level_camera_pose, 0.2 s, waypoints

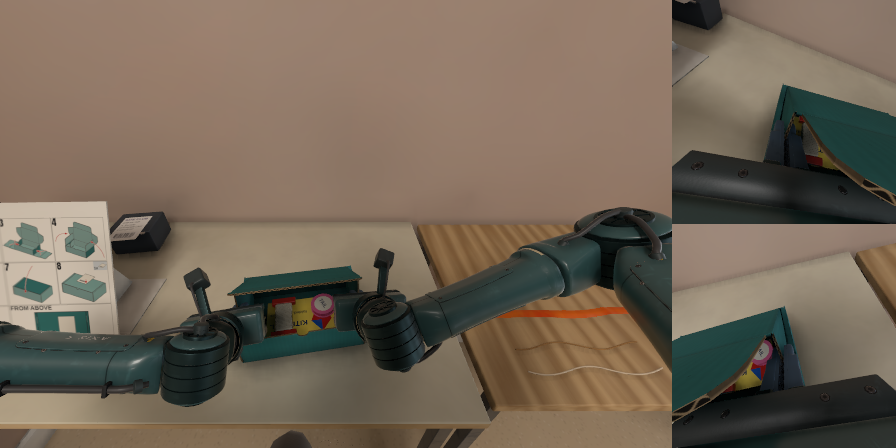R 41 416 342, -13 62 78, 99 4 13, 3. L -178 417 310, -13 61 79, 98 -3 18, 3. Base. Camera 528, 0 58 82, 100 0 0
R510604335487562578599504513003 L455604328487561579598497518003 B500500500

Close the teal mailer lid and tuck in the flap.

R510606335488560579599503513005 L455606327487560579598498518005
